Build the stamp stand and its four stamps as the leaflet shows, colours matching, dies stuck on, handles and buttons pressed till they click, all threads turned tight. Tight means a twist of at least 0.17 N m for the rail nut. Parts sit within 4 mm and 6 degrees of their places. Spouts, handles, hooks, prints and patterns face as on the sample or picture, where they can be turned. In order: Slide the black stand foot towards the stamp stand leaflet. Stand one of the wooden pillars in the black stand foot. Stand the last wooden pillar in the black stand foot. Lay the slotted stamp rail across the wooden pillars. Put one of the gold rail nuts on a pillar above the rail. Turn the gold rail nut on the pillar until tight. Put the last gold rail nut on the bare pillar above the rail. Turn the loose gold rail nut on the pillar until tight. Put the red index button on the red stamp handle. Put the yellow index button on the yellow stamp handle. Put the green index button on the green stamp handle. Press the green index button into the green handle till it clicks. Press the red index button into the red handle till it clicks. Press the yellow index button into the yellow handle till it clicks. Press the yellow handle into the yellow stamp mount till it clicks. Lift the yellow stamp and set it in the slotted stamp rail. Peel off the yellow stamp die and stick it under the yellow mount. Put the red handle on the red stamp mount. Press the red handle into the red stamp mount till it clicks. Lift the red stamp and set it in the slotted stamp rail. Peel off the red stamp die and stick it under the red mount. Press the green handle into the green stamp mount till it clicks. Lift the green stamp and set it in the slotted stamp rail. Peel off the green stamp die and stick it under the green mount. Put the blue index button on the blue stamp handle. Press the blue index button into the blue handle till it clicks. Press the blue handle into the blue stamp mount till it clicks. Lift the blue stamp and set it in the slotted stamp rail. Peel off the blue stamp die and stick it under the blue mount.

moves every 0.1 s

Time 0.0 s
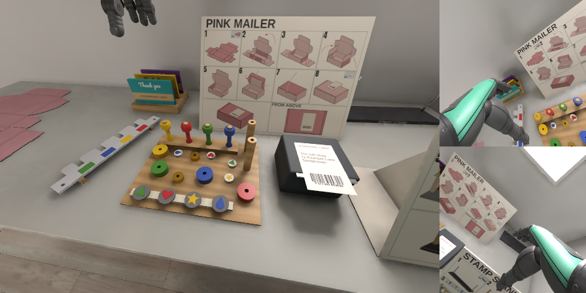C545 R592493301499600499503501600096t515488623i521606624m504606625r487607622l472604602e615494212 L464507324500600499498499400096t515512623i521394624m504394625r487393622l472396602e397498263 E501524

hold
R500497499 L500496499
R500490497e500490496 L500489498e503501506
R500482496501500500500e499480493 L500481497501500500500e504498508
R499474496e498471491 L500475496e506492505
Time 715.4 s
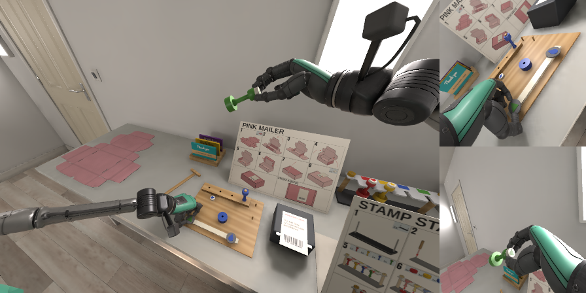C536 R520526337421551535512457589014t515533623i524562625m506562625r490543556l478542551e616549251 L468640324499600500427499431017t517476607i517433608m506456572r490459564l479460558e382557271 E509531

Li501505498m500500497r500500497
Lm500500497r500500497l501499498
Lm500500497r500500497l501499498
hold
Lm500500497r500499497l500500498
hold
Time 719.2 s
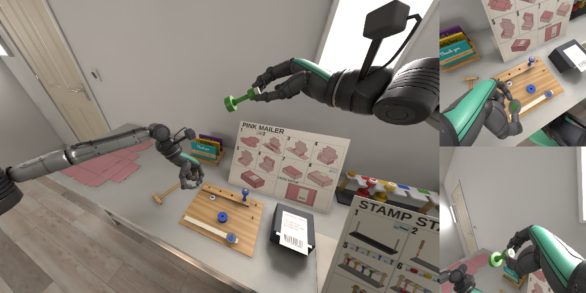C536 R520525337421551535512457589014t514533623i524562625m506562624r490543556l478542551e616549251 L474604332515575435454447428017t517476607i518432608m507455562r490458556l478458551e394550288 E509531

Rt502512497m499493498 L505481507483492500500
L504481507484492499500
L504481507484492499500
L504482507484491499500
L504482507483491499500
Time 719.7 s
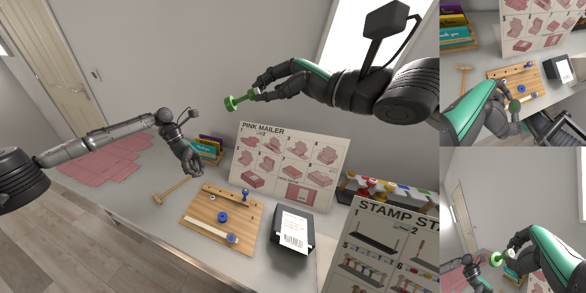C536 R520525337421551535512457589014t514533624i524562625m505561625r490543556l478542551e616549251 L477593335527553419464428441017t517476607i518432608m507455562r490458556l478458551e401549294 E509531

L504482507483492500500
L504482507484492500500e514495509
L504482507484492499500
L503483506485492499500
L503489503490495499500
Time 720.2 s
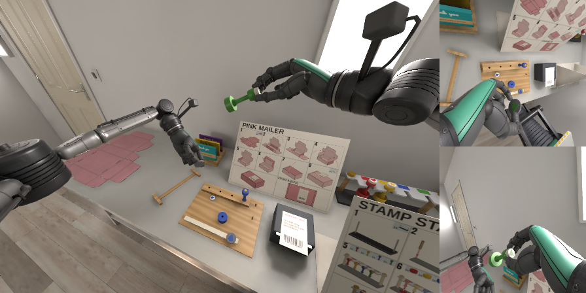C536 R520526337421551535512457589014t514533624i524562625m505561625r490543556l478542551e616549250 L479583339540527413471413460017t517476607i518432608m507455562r490458556l478458551e408548298 E509531

hold
hold
hold
L501493502493497500500
L503485505487493500500
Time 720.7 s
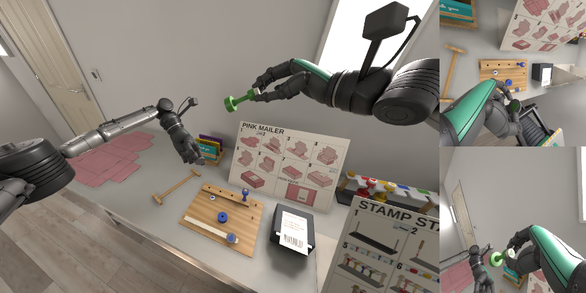C536 R520525337421551535512457589014t514533624i524562625m505561625r490543556l478542551e616549251 L480581339543521412472411465017t517476607i518432608m507455562r490458556l478458551e410548299 E509531

Rt503512496i499494498m501494497 L504481506484491500500
L504482505483492499500
L504482505483492499500
L504482505483492499500
L504481505483491499500
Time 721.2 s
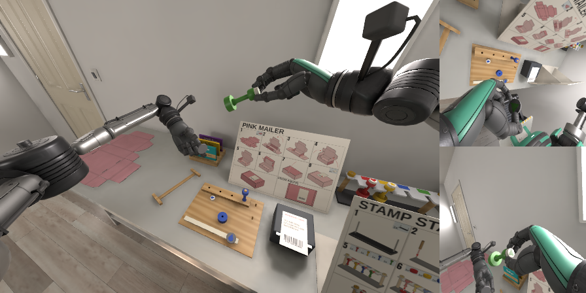C536 R520525337421551535512457589014t516533624i524562625m506561625r490543556l478542551e616549250 L483571343557495418475404489017t517476607i518432608m507455562r490458556l478458551e415548301 E509531

L504482505483491499500
L504482505484492499500
L504482505484492499500e500498499
L504481504483492499500
L503481504483491500500
